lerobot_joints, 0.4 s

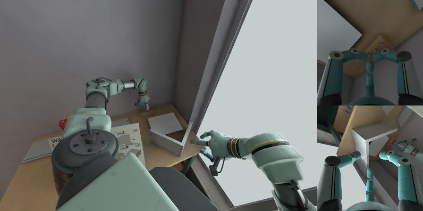R joints 50 7 -49 125 101 -122 59, 379 109 1074, 11 61 -78, 27 74 62, 50, tips 0 -33 147, 28 17 146, -28 17 146. L joints 66 72 -83 69 -115 82 111, 453 602 912, 6 0 -100, -74 67 -5, 15, tips 0 15 133, 13 -8 133, -14 -8 133. Torso joints 462. Base. Head 46 41. Camera 84 64 1506, 52 54 -66, 72 -70 0
{"right_j1.pos": 49.5, "right_j2.pos": 7.0, "right_j3.pos": -49.1, "right_j4.pos": 125.2, "right_j5.pos": 100.6, "right_j6.pos": -122.3, "right_j7.pos": 58.5, "right_grip.pos": 35, "right_thumb_x.pos": 0.0, "right_thumb_y.pos": -33.1, "right_thumb_z.pos": 146.5, "right_index_x.pos": 28.3, "right_index_y.pos": 16.8, "right_index_z.pos": 146.3, "right_middle_x.pos": -28.2, "right_middle_y.pos": 16.6, "right_middle_z.pos": 146.2, "left_j1.pos": 66.1, "left_j2.pos": 72.0, "left_j3.pos": -82.8, "left_j4.pos": 69.1, "left_j5.pos": -114.5, "left_j6.pos": 81.7, "left_j7.pos": 111.1, "left_grip.pos": 11, "left_thumb_x.pos": 0.0, "left_thumb_y.pos": 15.4, "left_thumb_z.pos": 132.7, "left_index_x.pos": 13.5, "left_index_y.pos": -7.7, "left_index_z.pos": 132.7, "left_middle_x.pos": -13.7, "left_middle_y.pos": -8.3, "left_middle_z.pos": 132.8, "t1.pos": 462.4, "forward.pos": 0.0, "left.pos": 0.0, "turn_left.pos": 0.0, "pan.pos": 45.9, "tilt.pos": 41.1}

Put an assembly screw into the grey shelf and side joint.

{"right_j1.pos": 49.5, "right_j2.pos": 7.1, "right_j3.pos": -49.1, "right_j4.pos": 125.3, "right_j5.pos": 100.6, "right_j6.pos": -122.3, "right_j7.pos": 58.5, "right_grip.pos": 35, "right_thumb_x.pos": 0.0, "right_thumb_y.pos": -33.1, "right_thumb_z.pos": 146.5, "right_index_x.pos": 28.2, "right_index_y.pos": 16.7, "right_index_z.pos": 146.3, "right_middle_x.pos": -28.3, "right_middle_y.pos": 16.5, "right_middle_z.pos": 146.1, "left_j1.pos": 63.9, "left_j2.pos": 68.1, "left_j3.pos": -83.5, "left_j4.pos": 56.3, "left_j5.pos": -111.6, "left_j6.pos": 82.4, "left_j7.pos": 104.3, "left_grip.pos": 11, "left_thumb_x.pos": 0.0, "left_thumb_y.pos": 15.3, "left_thumb_z.pos": 132.7, "left_index_x.pos": 13.6, "left_index_y.pos": -7.7, "left_index_z.pos": 132.7, "left_middle_x.pos": -14.5, "left_middle_y.pos": -8.6, "left_middle_z.pos": 133.0, "t1.pos": 462.4, "forward.pos": 0.0, "left.pos": 0.0, "turn_left.pos": 0.0, "pan.pos": 45.9, "tilt.pos": 41.1}
